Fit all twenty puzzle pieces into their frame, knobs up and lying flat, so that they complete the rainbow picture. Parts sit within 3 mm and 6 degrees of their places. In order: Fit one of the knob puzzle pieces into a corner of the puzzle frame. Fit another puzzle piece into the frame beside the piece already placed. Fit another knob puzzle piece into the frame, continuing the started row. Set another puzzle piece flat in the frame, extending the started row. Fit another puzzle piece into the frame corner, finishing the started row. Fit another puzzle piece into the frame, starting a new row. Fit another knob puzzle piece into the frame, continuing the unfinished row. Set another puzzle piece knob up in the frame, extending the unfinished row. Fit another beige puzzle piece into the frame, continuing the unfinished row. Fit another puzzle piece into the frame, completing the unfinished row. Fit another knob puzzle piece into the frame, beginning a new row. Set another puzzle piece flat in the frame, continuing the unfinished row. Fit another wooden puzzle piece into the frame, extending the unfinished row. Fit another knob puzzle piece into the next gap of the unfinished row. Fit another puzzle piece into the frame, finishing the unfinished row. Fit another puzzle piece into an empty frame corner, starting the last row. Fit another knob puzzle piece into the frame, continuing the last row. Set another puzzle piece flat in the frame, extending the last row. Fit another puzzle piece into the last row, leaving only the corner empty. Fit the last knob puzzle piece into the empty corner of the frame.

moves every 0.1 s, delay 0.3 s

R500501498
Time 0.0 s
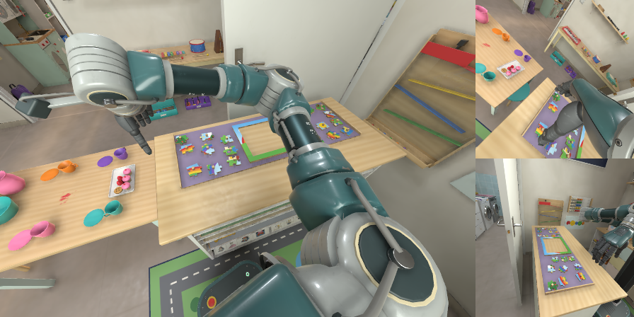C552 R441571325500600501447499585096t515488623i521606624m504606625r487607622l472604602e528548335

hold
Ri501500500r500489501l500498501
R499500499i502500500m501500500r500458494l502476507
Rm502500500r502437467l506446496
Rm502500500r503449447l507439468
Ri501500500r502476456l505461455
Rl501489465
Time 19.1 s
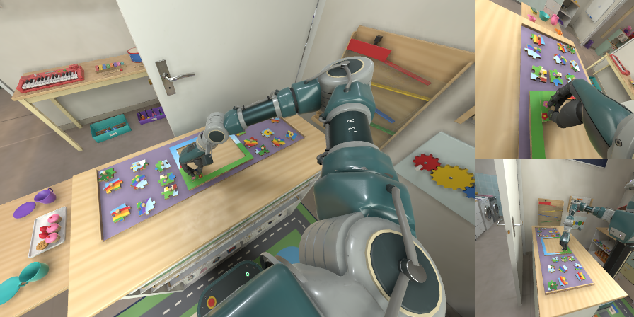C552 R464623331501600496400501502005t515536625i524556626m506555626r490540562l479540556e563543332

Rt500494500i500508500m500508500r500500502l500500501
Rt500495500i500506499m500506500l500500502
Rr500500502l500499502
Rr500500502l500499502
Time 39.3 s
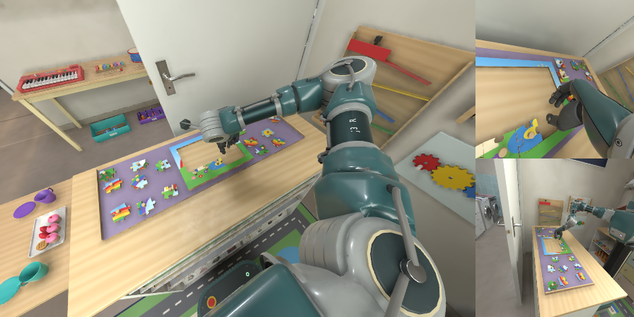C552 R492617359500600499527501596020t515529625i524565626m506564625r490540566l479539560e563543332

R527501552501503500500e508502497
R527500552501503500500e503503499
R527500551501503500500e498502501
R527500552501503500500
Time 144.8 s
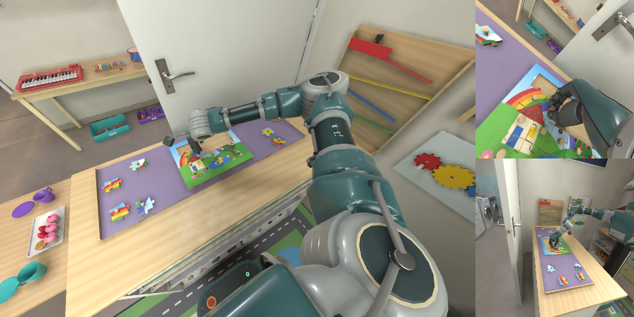C552 R462622357501600500445501584004t515537625i524557625m507556626r490540562l479540556e555551334

Rt500504499i500499500m499498499r500501499l500500499
Rt500501500m500499500r500500499l500500499
Rt500499500i500501500m500501500r500499500l500500501
Rt500499500r500500501l500500501
Rt500498500i500502500m500502500
Rt500497500i500503500m500503500
Rt500494500i500506500m500507500
Rt500494500i500506500m500507500r500500502l500500501
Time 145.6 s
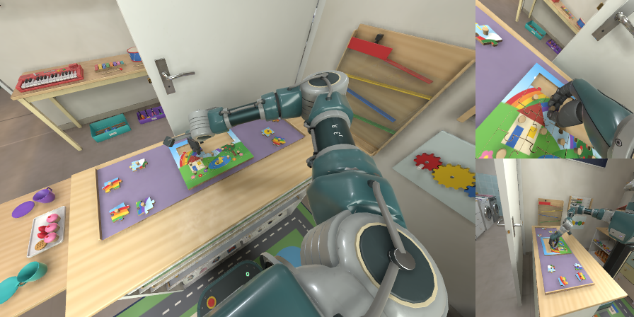C552 R462622357501600500445501584007t515536625i524558625m507557626r490540562l478540556e555551334

Ri500503500l500500502
Ri500501500m500502500r500500502
Rr500500502
Rr500500502l501500501
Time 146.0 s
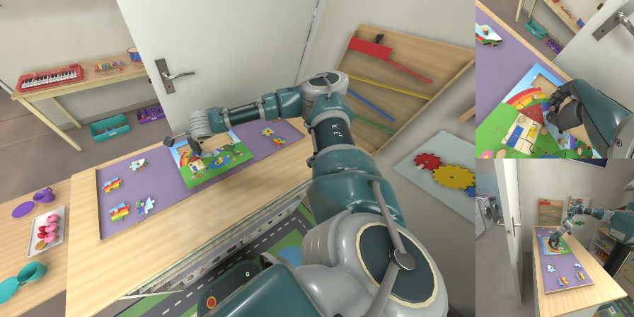C552 R462622357501600500445501584019t515530625i524564625m507564626r490540563l478540557e555551334

R499499498
R500492498l500499501
R499485498500499501500m500499500l500499501
R496487494500498501500t500501500
R492493486500497501500
R485497476500495500500
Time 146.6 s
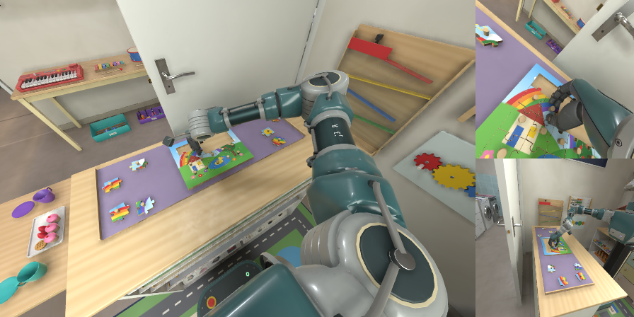C552 R462620357501600500445501584021t515529625i524564625m507565626r490540566l479540559e556550334

R479499466500492500500e485496503
R475500459500490500500e478496503
R473500455500489500500e475497503
R472501454500489500500
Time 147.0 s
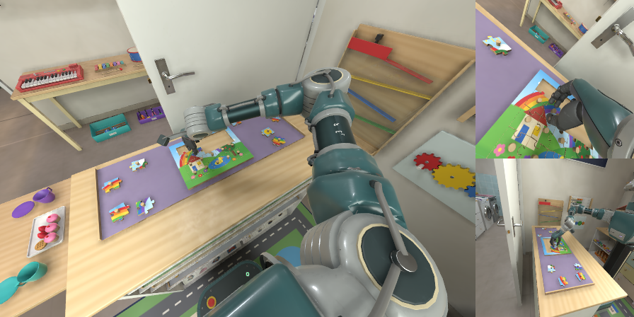C552 R457616350500600500440500580019t515530625i524564625m507564626r490540566l478539559e552549335

R472500454500489500500
R472501454500489500500
R472501454500489500500e466498499
R472501454500489500500e464498497
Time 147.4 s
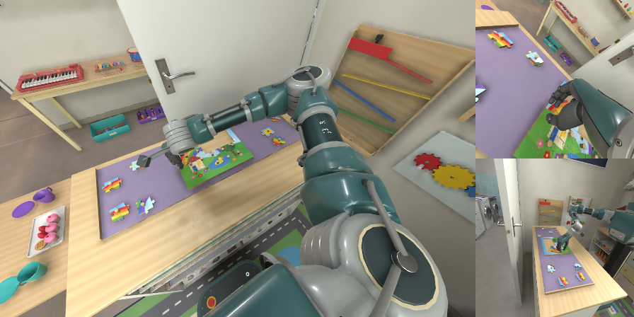C552 R447616333500600500429500571019t515530625i524564625m507564626r490540566l478539559e543548336

R472500455500489500500e463498495
R476501462500491500500
R481501470500493500500
R489504480499495500500
